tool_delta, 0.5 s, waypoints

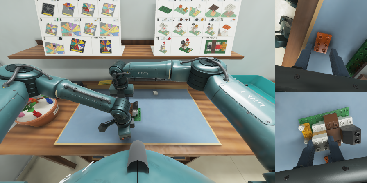R -76 394 342, 1 100 1, 100 -1 -2, 30. L -60 473 205, 0 100 0, -19 0 98, 41. Base. Head 0 42. Camera 512, 0 67 74, 100 0 0

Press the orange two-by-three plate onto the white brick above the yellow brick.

R500500500500500500470 L501500516500500500500 B500500500 E501500
